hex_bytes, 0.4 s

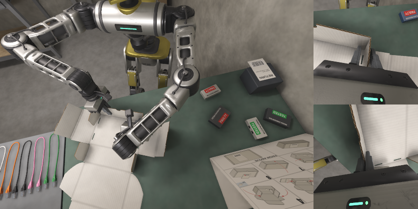R -273 598 236, 17 96 -21, -19 -18 -97, 3. L -111 602 183, 11 78 61, 98 0 -19, 26. Base. Camera 641, -7 91 40, 100 8 0

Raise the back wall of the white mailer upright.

7FE80480581D8017F8FFB83D7FD65F80271A7F2C26800800800
